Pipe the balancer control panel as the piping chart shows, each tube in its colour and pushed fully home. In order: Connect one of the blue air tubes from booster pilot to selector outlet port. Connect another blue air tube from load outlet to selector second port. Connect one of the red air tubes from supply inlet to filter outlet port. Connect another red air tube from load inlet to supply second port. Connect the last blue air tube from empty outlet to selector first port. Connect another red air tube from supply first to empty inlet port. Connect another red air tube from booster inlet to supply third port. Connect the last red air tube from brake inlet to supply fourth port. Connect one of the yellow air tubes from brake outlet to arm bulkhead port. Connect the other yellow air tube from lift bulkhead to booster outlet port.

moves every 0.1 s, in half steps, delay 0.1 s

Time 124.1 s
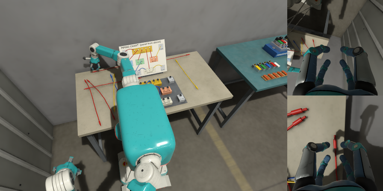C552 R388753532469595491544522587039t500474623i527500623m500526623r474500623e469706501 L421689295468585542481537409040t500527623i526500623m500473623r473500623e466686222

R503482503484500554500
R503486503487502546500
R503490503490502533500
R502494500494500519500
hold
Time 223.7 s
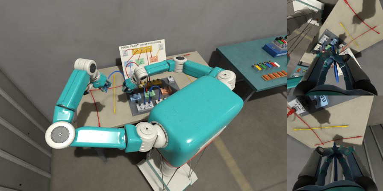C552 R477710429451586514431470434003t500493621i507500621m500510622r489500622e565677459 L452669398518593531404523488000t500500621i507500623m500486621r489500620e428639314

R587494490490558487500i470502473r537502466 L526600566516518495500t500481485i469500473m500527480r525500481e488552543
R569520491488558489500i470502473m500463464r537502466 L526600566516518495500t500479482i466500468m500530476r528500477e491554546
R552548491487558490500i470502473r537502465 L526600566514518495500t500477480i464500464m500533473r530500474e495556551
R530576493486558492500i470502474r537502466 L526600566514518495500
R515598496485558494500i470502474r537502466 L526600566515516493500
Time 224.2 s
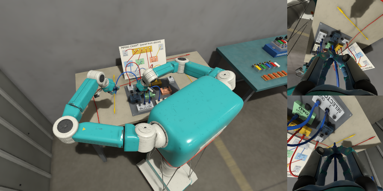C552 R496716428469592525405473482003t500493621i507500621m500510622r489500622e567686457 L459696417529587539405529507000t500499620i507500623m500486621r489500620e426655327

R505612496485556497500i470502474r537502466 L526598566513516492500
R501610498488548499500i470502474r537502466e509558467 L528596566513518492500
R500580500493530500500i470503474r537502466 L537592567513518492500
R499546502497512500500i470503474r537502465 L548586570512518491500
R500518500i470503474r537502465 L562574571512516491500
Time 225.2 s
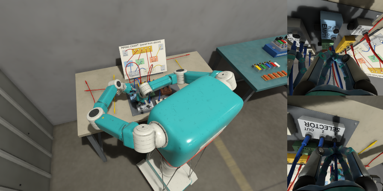C552 R497743428482595525406476524003t500493621i507500621m500510622r489500622e569699450 L488739455557571542419540543000t500499620i507500623m500486621r490500620e445689361

L506516502t500480483i466500469m500530477r527500478
Lt500484488i472500477m500524484r521500485
hold
hold
Li471500477
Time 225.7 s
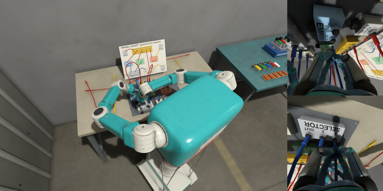C552 R497743428482595525406476524003t500493621i507500621m500510622r489500622e569699450 L489742455556571543419539543000t500499621i507500623m500486621r489500620e446691362

L501498498
R501500498 L498500499500500503500
R501504498497500500500 L497502498501500508500
R501506498 L496504499503500510500
R501504498497500500500 L500504500
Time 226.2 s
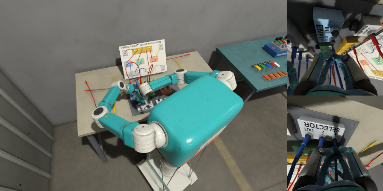C552 R497744428482595524406476524003t500493621i507500621m500510622r489500622e569699450 L488742455554572543417536543000t500499621i507500623m500486621r489500620e446690362

R501504498 L501506498
R501506498 L501508498
R501510498 L501508498
R501510498 L501508498
R501508498 L501512498t500482485i468500473m500528480r525500481
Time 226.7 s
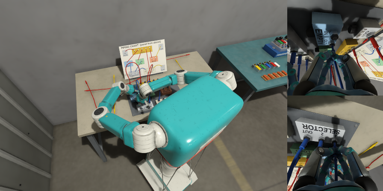C552 R497746428482595523406476525003t500493621i507500621m500510622r489500622e570700450 L488744455553573544417535543000t500499621i507500623m500486621r489500620e447691362

R501512498 L502516497499500502500t500479482i466500468m500531476r528500477
R502516501 L501518498t500477480i463500464m500533473r530500474
R502520501 L500516497m500533472
R502526501 L500516497t500478480
R499498502500500500500 L500498500500500500500
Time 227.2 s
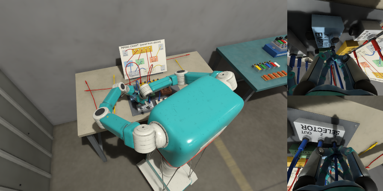C552 R497747427481595524406475524003t500494620i506500620m500510622r489500622e570701449 L488747455553573544417534543000t500498620i507500623m500486621r490500620e448693362

R500496503500500497500
hold
R502498497
L502498497499500502500
L501498498
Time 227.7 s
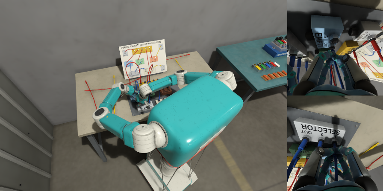C552 R497747428482595524406476524003t500494620i506500620m500510622r489500622e570701449 L488747455553573544417534543000t500498620i507500623m500486621r490500620e447693362

R501498498 Lt500480483i465500468m500531476r527500477
R504502498 L502498497t500484487i470500475m500527482r522500483
R502506497 Lt500485488i471500477m500525483r521500484
R501510498
R501512498
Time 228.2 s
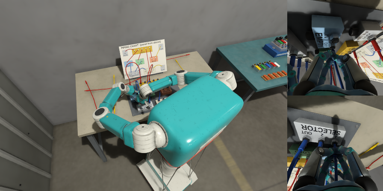C552 R497748428481595524406475524003t500494620i506500620m500510622r489500622e570701449 L488747455553573544416534543000t500498620i507500623m500486621r490500620e447692362

R502514497
R502512497 Lt500483487i470500475m500527482r523500483
R501516498498500499500 Lt500484487m500526482r522500483
R501520498 Lt500482486i468500473m500528480r524500481
R503522500 Lt500480483i465500468m500531476r527500477
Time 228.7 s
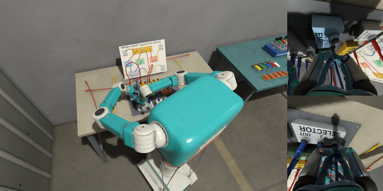C552 R496750428481595524406475524003t500494620i506500620m500510622r489500622e570702449 L488747455552573544416534543000t500498620i507500623m500486621r490500620e447692362

R501522498 Lt500478480i463500464m500534472r530500474
hold
hold
R501498498498500499500 L498498499
hold
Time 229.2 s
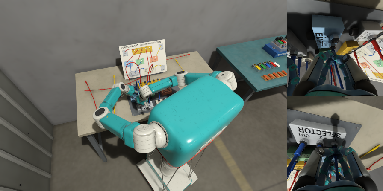C552 R496750428481595524406475524003t500494620i506500620m500510622r489500622e570702449 L488747455552573544416534543000t500498620i507500623m500486621r490500620e447692362

hold
L501498498
hold
hold
R502500497 L501500498
L501506498
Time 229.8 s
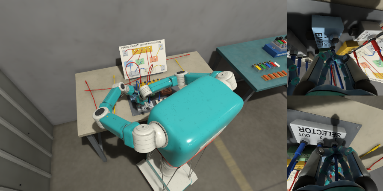C552 R496750428481595523406475525003t500494620i506500620m500510622r489500622e570702449 L488747455553573544417534543000t500498620i507500623m500486621r490500620e447692362

L501510498
L501514496
L501520496
L501524496
L501526496
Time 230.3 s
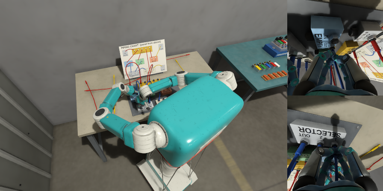C552 R497750428481595524406475525003t500494620i506500620m500510622r489500622e570702449 L488748455553572544417535543000t500498620i507500623m500485621r490500620e448694362

L501522496
L501526496
hold
hold
R500498500500500500500 L500498500500500500500
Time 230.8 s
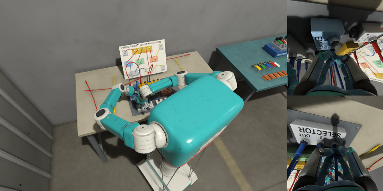C552 R497750428481595524406475525003t500494620i506500620m500510622r489500622e570702449 L488749456553572545417535543000t500498620i507500623m500485621r490500620e448694362

hold
hold
hold
L501496498
hold
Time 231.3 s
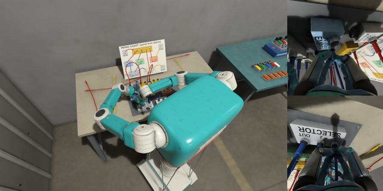C552 R497750428481595524406475525003t500494620i506500620m500510622r489500622e570702449 L488748455553572545417535544000t500498620i507500623m500485622r490500620e448694361

hold
Li464500465
Ri469500470 Li465500465
Rt500518486i473500476m500468473r532500473 Lt500484485i470500472m500530477r525500479
Rt500503496i491500492m500486490r514500490 Lt500502496i490500490m500514491r509500493
Rt500485502i513500501m500509499r492500499 Lt500520501i515500500m500495500r489500501
R501498498t500480503i520500503m500516501r485500501 Lt500529503i522500502m500488502r483500503
Rt500479503i522500503m500518501r483500501 L500498500m500486502r481500503
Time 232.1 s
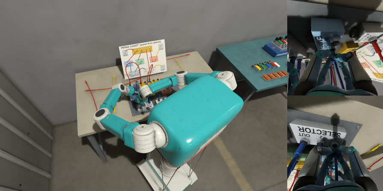C552 R496750428481595524406475525020t500482622i515500621m500516621r484500621e570702449 L488748455553572545417535543019t500514620i517500622m500482621r484500621e448694361

Rt500490502i513500503m500512502r487500502 Lm500489502r486500503
Rt500498501i505500501m500505501r495500501 Lt500504501i505500501m500496501r495500501
Rt500501500 Li501500500r500500501
Rm500499500r501500500 Lm500501500r502500500
hold
Li499500500
hold
R508484486498500499500 L495500496499500502500
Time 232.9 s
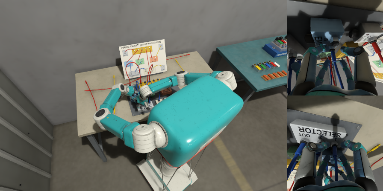C552 R497750428481595524406475525040t500473623i527500623m500527623r473500623e570702449 L488748456553572545417535543041t500527623i528500624m500473623r473500623e448694361

R519466467497498498500 L484506491498500503500
R525436456495494496500 L473496485498498503500
R522404457492490494500e479460515 L469478485
R520384463489488492500e469416532 L468460486497496500500
R520378470487486490500e469384542 L468454489497492500500
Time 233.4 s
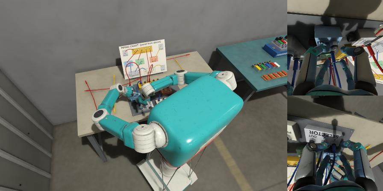C552 R501734419483597518404479521040t500473623i527500623m500527623r473500623e567693452 L482747453552573544416534542041t500527623i528500624m500473623r473500623e444692358

R529382484485484487500e484368548 L474450488496492502500
R543388502483482485500e510362557 L479450485496492502500
R562408531482482484500e544394562 L486448482496490502500
R578440560482482484500 L491448478497490500500
R585464580483482485500e592466561 L493448475497490500500
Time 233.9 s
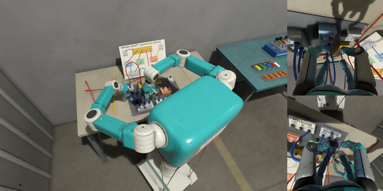C552 R513707420493600502401493507040t500473623i527500623m500527623r473500623e573666467 L476734449547576546412534533041t500527623i527500624m500473623r473500623e437683353

R586476589488484486500e604470557 L497450473496490502500
R586480589488486486500e600480544 L499450472496492502500
R585482587488486486500 L500450470496492499500
R587484587491486486500e600476526 L501450468496490499500e482462474
R589482585492486487500e597466520 L503450470497490500500
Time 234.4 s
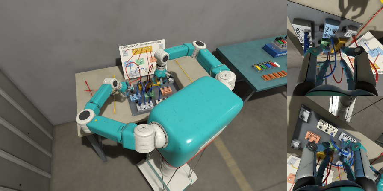C552 R536702444506599490400505493040t500473623i527500623m500527623r473500623e600659479 L475721442542578547409535524041t500527623i527500624m500473623r473500623e432674346

R593484579492486487500e596472511 L504452468496492502500e492480487
R597486574492486487500e596466504 L504454468494492501500e488470479
R601484569494488488500e592464496 L501452468496490499500
R603482566494488488500e592470491 L503450470497490500500
R608484560494488488500e589468484 L504450468496492499500
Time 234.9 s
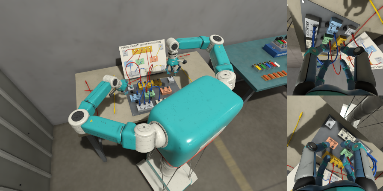C552 R562698464519597484403515480040t500473623i527500623m500527623r473500623e626651479 L475709434537580547407535515041t500527623i527500624m500473623r473500623e429665340

R608486555494488488500e583470479 L504450468496492499500
R610486549494488488500e579476474 L504452468496492499500
R613484546494488488500 L503450470497490500500
R616484541495486486500 L503450470497490500500
R617484537495486486500 L504450468496492499500
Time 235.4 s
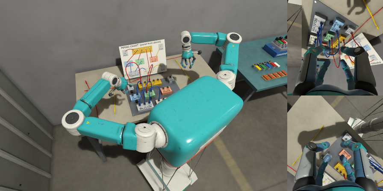C552 R592694478531593481408524469040t500473623i527500623m500527623r473500623e648644472 L475697425533582548406535505041t500527623i527500624m500473623r473500623e427656334

R618484532495486486500 L504452468496492499500
R619484528496486485500 L503452470496490499500
R619484524495486484500 L504452468496490499500
R619482521495486484500e553472452 L504450468496492499500
R619482521496486485500e547468450 L501450468496492499500
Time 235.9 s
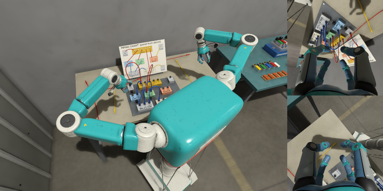C552 R624691486545587481417534456040t500473623i527500623m500527623r473500623e665639460 L476684417529583547406535496041t500527623i527500624m500473623r473500623e427648328

R619482524497484483500e541472451 L503452470496490499500
R619482528497484483500e535482456 L503452470496490499500
R617482534497484483500 L503452470496490499500
R614482542497484483500 L503452470497490498500
R612482548497484483500 L503452470497492498500
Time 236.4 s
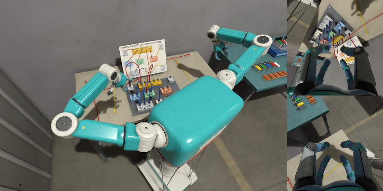C552 R656686494560579485429543444040t500473623i527500623m500527623r473500623e674635449 L476672409526585546408535486041t500527623i527500624m500473623r473500623e428641321

R595484543499486484500 L503458472496494499500
R569488531498490489500 L503468480496494499500
R540492520500494493500 L501480488498496499500
hold
R503498500
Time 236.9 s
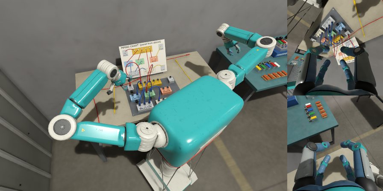C552 R676683503569572490439549437040t500473623i527500623m500527623r473500623e675635447 L476664403524586545409536480041t500527623i527500624m500473623r473500623e428637319

hold
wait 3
R500498500
hold
R500498500
hold
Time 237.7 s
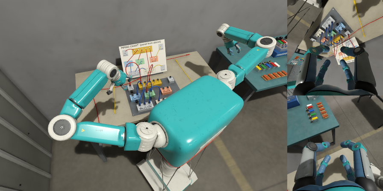C552 R676683503569572490440549437040t500473623i527500623m500527623r473500623e676635446 L476664403524586545409536481041t500527623i527500624m500473623r473500623e428637319

hold
hold
B501500504
B502500512
B502500522
R498498499 B503501530
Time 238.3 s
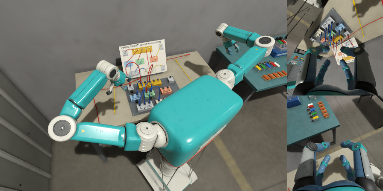C552 R671683507569572492441549436040t500473623i527500623m500527623r473500623e673635450 L475664402523586546409536478041t500527623i527500624m500473623r473500623e429637316

L501496496 B504502537
R499498502 B505503543
L497500500 B507503549
R497498500 B508504555
R497498500 B508505558
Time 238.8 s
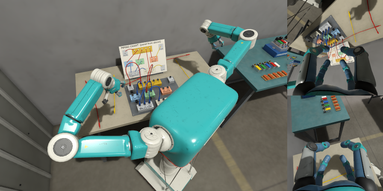C552 R642683526569572504453549427040t500473623i527500623m500527623r473500623e653635471 L467664388515586549415536463041t500527623i527500624m500473623r473500623e436637296

B508507562
B509509564
L500498497 B510511567
B511512570
B512514571
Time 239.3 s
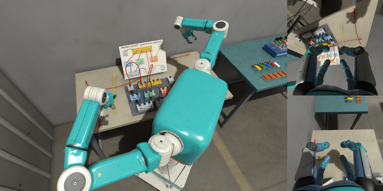C552 R589683546565572523475549417040t500473623i527500623m500527623r473500623e615635496 L459664365501586551428536441041t500527623i527500624m500473623r473500623e455637268

R499498498 B513516571
B512518568
B511520566
B511522563
B512525561
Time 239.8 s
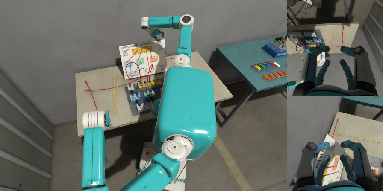C552 R524683550555572542502549413040t500473623i527500623m500527623r473500623e564635511 L456664338485586549450536421041t500527623i527500624m500473623r473500623e483637244

L498498498 B511527561
B509528560
B508530554
B508533547
R502498500 B507535542
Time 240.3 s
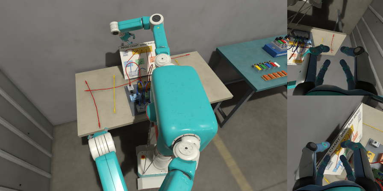C552 R467683537542572555526549417040t500473623i527500623m500527623r473500623e516635510 L460664315472586543473536411041t500527623i527500624m500473623r473500623e511637232

B505537539
R502498500 B504538533
B503540525
B502542517
R502498501 L500498500 B501543510
